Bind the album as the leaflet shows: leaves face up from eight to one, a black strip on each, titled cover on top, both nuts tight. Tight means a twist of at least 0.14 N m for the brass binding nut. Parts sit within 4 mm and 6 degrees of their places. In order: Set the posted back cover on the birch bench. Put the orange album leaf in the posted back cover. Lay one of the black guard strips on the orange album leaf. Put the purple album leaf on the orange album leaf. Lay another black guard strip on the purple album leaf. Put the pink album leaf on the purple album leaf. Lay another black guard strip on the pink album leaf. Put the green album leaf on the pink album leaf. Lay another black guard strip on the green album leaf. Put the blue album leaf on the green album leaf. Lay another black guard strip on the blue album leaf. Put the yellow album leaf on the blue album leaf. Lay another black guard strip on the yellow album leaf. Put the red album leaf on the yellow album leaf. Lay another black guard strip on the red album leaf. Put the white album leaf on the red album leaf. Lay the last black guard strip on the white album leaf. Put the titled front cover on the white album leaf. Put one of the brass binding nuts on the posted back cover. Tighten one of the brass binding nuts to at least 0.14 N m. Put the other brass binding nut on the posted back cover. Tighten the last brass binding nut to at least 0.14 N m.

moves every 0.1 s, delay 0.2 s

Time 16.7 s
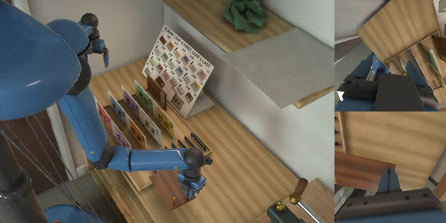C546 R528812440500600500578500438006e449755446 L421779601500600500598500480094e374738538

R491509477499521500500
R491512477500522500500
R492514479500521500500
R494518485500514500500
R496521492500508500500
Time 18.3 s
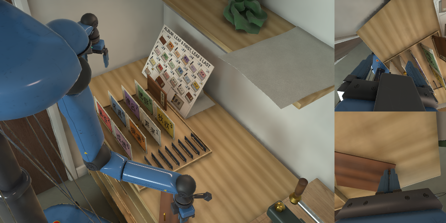C546 R522827424501600500535500406011e445755445 L420779601500600500598500480094e374739538

hold
R499494500
R499485500
R499472503500498500500
R498459510500494501500
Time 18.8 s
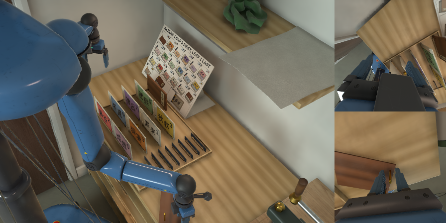C546 R522825424501600500535500406030e445755445 L420779601500600500598500480094e374739538

R495457522501487500500
R492463536502479500500
R488472546502474500500
R486480550503472500500
R484485551503472499500
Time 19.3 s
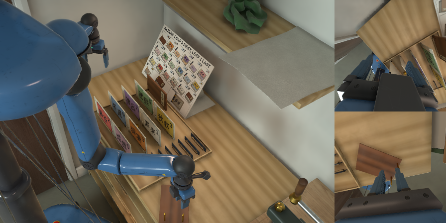C546 R520806434501600502553501415030e441756447 L420779600500600500598500480094e374739538

R483488551503472499500
R482490551504472499500
R480491550504472499500
R477492549504472498500
R476492548504472498500
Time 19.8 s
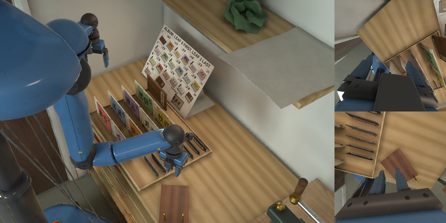C546 R511797462501600506589502454030e433755446 L420779601500600500598500480094e374739538

R474492547504471499500
R471493545504471499500
R470495542504472499500
R469495539504472499500
R469499536504473500500
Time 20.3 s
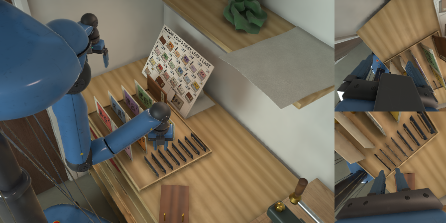C546 R498793488499599512600500506030e431755443 L420779601500600500598500480094e374739538

R471505533504474500500
R477511526503480500500
R486516515501489501500
R494515507501495501500
R498508503
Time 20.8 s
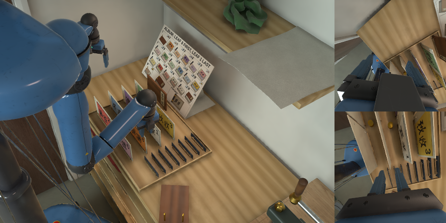C546 R482794507494599516586497551030e432755441 L420779601500600500598500480094e374739538

hold
hold
hold
hold
R500509501
R499519503
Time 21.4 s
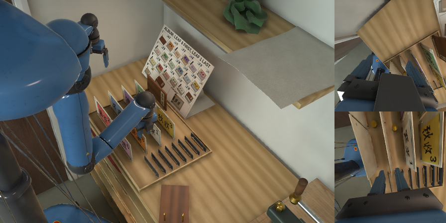C546 R481798508493598517583497555030e432755441 L420779601500600500598500480094e374739538

R498525504
R498528505500500499500
R498526505
R498521504
R499511502500501500500
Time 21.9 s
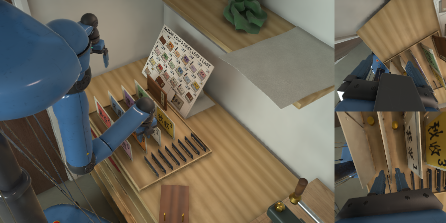C546 R480809510493598516583497555030e432755440 L420779601500600500598500480094e374739538

hold
R500500500500500500500
hold
R500499500500500500470
hold
hold
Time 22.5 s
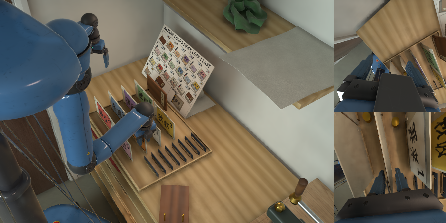C546 R480815511493598516584497555030e433755441 L420779601500600500598500480094e374739538

hold
hold
R500500500
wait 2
R500493500
R501484500
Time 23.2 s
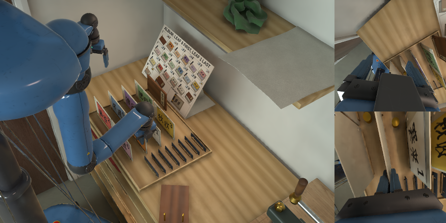C546 R480815511493598516584497555009e433755441 L420779601500600500598500480094e374739538

R503471498499498498500
R506461494497495495500
R513463486492489490500
R521470480488484485500
R527476477486483483500
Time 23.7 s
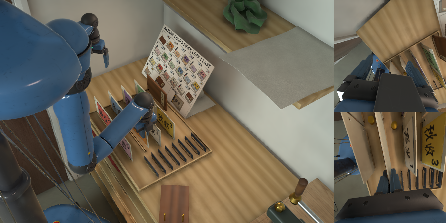C546 R482800509498599512580494560009e433755441 L420779601500600500598500480094e374739538

R529480475485483483500
R529482475483483484500
R528482475482483485500
R527482476480484486500
R524484476479485487500
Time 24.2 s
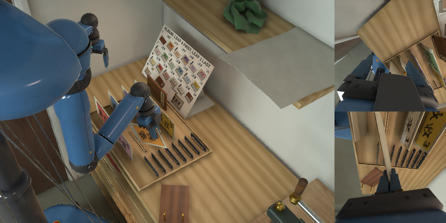C546 R497788496528595488554494584009e434755442 L420779601500600500598500480094e374739538

R521489477478485488500
R518494477477486489500
R515498478476486490500
R513502479476486492500
R511506480476486492500
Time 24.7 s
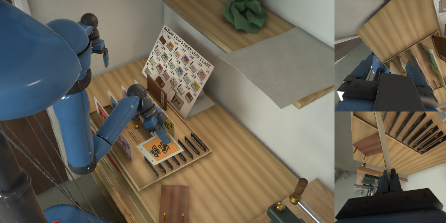C546 R508782483554576464530522593009e433755440 L420779601500600500598500480094e374739538

R510509481477486492500
R509510483477486492500
R507511483477486493500
R505513485477486493500
R504514486477486493500
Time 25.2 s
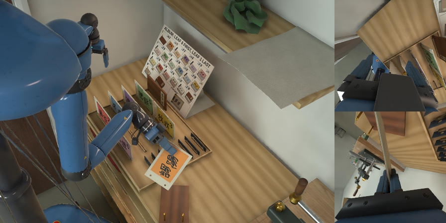C546 R514786473575547453512560579009e429754433 L420779601500600500598500480094e374739538

R503515488477485493500
R501516489477485494500
R498518491477485495500
R496520492477486496500
R494522494479487497500
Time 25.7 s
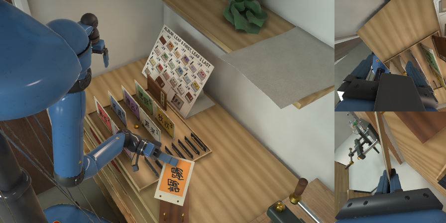C546 R516795466591516463503588547009e425752426 L420779601500600500598500480094e374739538

R493523496482489498500
R496521498489493499500
R499516500
R500508500
R500502500500500500500
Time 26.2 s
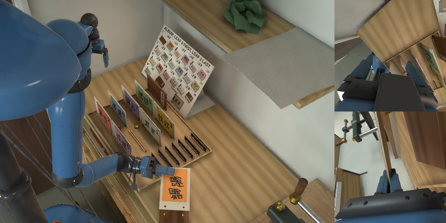C546 R513807463598503479501598518009e424752425 L420779600500600500598500480094e374739538

hold
hold
hold
R499499494499500500500
R498498489
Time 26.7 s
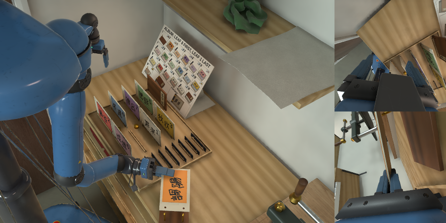C546 R513808464598503479501598518009e425752426 L420779601500600500598500480094e374739538

R498500488
R499501491
R499502494
R500502497
R500502499
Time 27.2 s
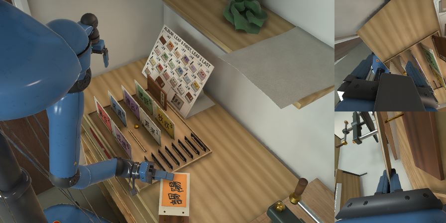C546 R513808459598503479501598517009e422751424 L420779601500600500598500480094e374739538

R500503500
hold
R500501501
R500503501
R500504500
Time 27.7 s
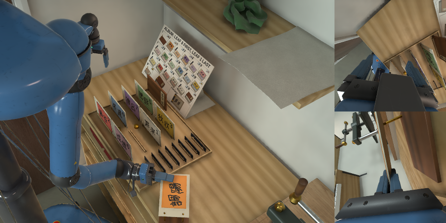C546 R513810458598503479501598517009e422751425 L420779601500600500598500480094e374739538

hold
hold
hold
R500504499503500500500
R499509498506500500500
R500511498506500500500
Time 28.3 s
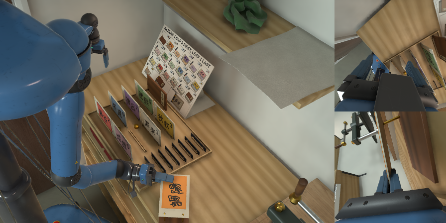C546 R513811458598503479501598517009e423752426 L420779601500600500598500480094e374739538

R500510498506499500500
R500506499504500500500
hold
hold
hold
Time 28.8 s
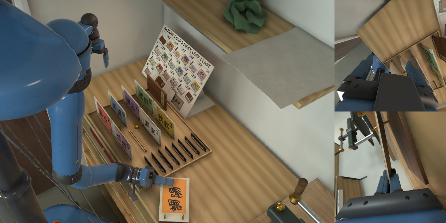C546 R513816458598505479501596527009e424752428 L420779601500600500598500480094e374739538

R500500500500499500510
R500500500500500500505
hold
hold
R494499501
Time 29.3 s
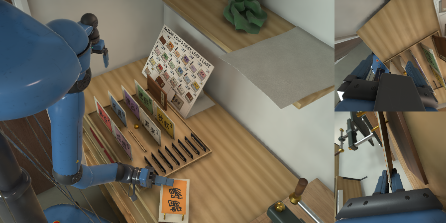C546 R513816458598505479501596528019e424752428 L420779601500600500598500480094e374739538

R484498504
R476498505501500500500
R472499505502500500500
R470499506502501500500
R469498506503503502500
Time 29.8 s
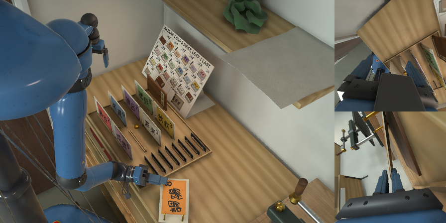C546 R505815459598505479501596529014e428752424 L420779601500600500598500480094e374739538

R466499505510507506500
R463501504517511509500
R470502503520514510500
R480501501521516510500
R487499500522518509500
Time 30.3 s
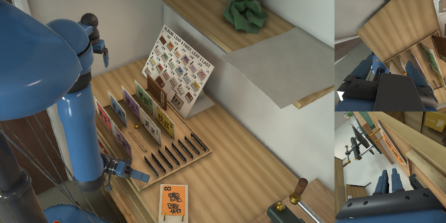C546 R486815463593520470496588547014e443752421 L421779601500600500598500480094e374739538

R491496500521519507500
R494493501520520506500
R496491502520520505500
R497491504519520504500
R498491506518520504500
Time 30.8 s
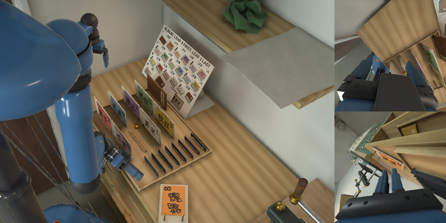C546 R480813463575548454508562578014e440751418 L420779601500600500598500480094e374739538

R500491509518521504500
R501493511519521504500
R502496515519520504500
R504498518518520504500
R506501522518521504500
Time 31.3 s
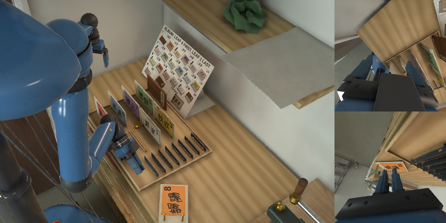C546 R480809468550571451538533586014e432751420 L420779601500600500598500480094e374739538

R507504524518521504500
R509506525518520505500
R511508525518520505500
R513513523518520504500
R513517519516518504500
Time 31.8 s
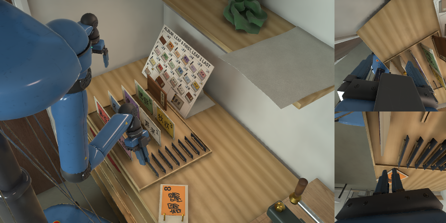C546 R484811481525590464569509572014e429754431 L420779601500600500598500480094e374739538

R510519510510512502500
R506518501504505501500
R502511499502501500500
hold
R499500499
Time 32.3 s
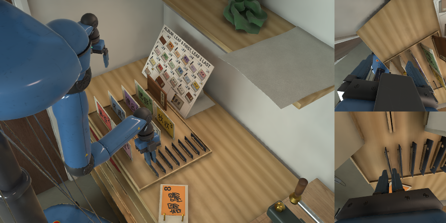C546 R490820487514597478584501555014e431755438 L421779601500600500598500480094e374739538

hold
hold
hold
R501506499
R502512497
R503513497
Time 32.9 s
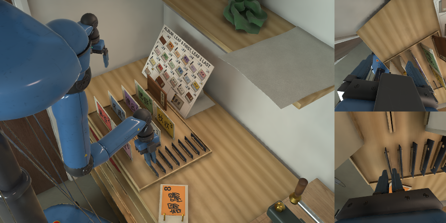C546 R490821487514597479584500555014e431755438 L420779601500600500598500480094e374739538

R502512497499500500500
R501508498
hold
hold
hold
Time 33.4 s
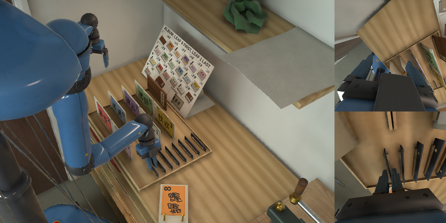C546 R491827485514596478584500555014e431755439 L420779601500600500598500480094e374739538

R499499500500500500486
hold
R500500500
hold
hold
hold
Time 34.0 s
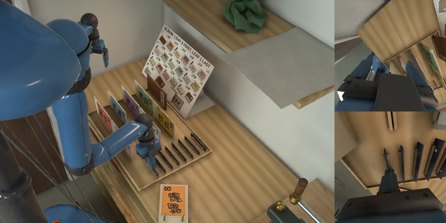C546 R491827485514596478584500555002e431755439 L420779601500600500598500480094e374739538

R501493500
R501486498499499500500
R501481490495496502500
R501479479489492505500
R505484469483488507500
R510489462479485508500
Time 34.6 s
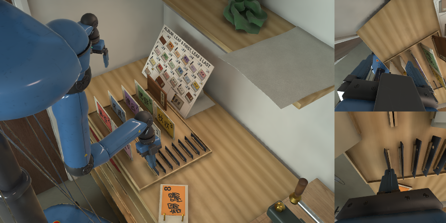C546 R491821484514596475582503557001e431755439 L420779601500600500598500480094e374739538

R513492459478485509500
R516492458477486510500
R518492459477486511500
R519491460477486511500
R520490462477486511500
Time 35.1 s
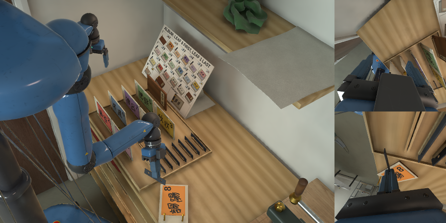C546 R496815463509582444562539568001e433755442 L420779601500600500598500480094e374739538

R520490465477486512500
R520490468477487512500
R519490470477488512500
R518493474477488512500
R516497478478487512500
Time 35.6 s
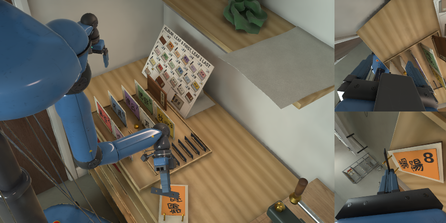C546 R507810442511555417531577555001e438756447 L420779601500600500598500480094e374739538

R513503483480488511500
R509510488483490509500
R505513494489494506500
R501513498
R501508500
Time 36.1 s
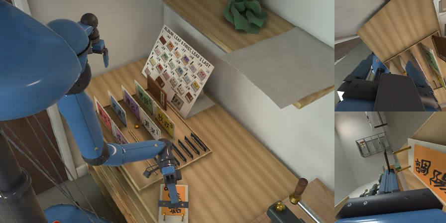C546 R515810431522523405503597524001e444755451 L420779601500600500598500480094e374739538

R500503500
hold
hold
hold
R500500494
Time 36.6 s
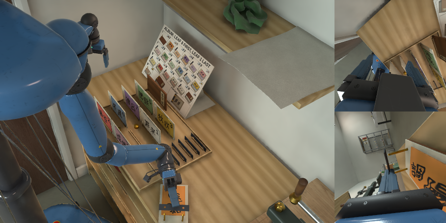C546 R515814431523520405501598521001e447755453 L420779601500600500598500480094e374739538

R500500489500499500500
R499501488
R499503490
R500503494
R500502498
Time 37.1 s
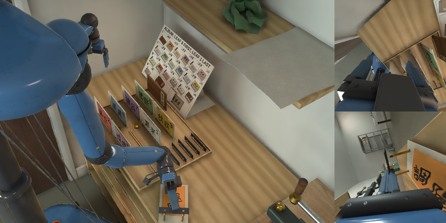C546 R515814427524520405501598521001e445755451 L420779601500600500598500480094e374739538

R500502500
R500503500
R500502500
R500501501
R500502500
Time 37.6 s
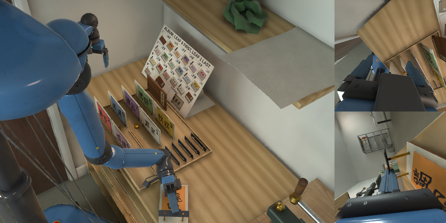C546 R515816425524520405501598521001e445755451 L420779601500600500598500480094e374739538

R500503500
hold
R500500500
hold
hold
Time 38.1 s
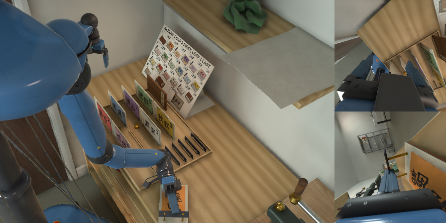C546 R515817426524520405501598521001e446755452 L420779601500600500598500480094e374739538

R499506499503500500500
R499512499507501500500
R499513500509501500500
R500512500508500500500
R500508500505500500500
hold
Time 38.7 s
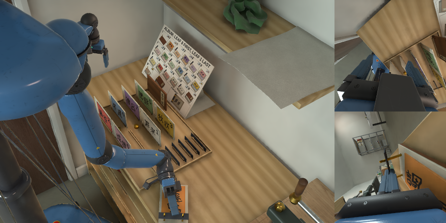C546 R515821426523528407501596529001e445755451 L420779601500600500598500480094e374739538

hold
hold
hold
R500499500
hold
hold
hold
R500499500500500500519
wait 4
